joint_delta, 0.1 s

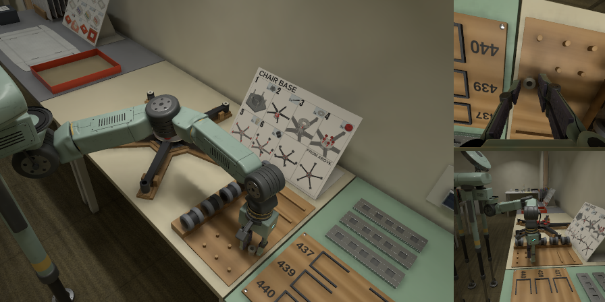R joints 25 103 94 70 77 91 76, 535 -541 47, 0 0 -100, -16 99 0, 33. Torso joints 532. Base. Camera 94 -827 828, 55 51 -66, 71 -70 6

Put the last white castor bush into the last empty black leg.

R499497502502502496499500 B500500500
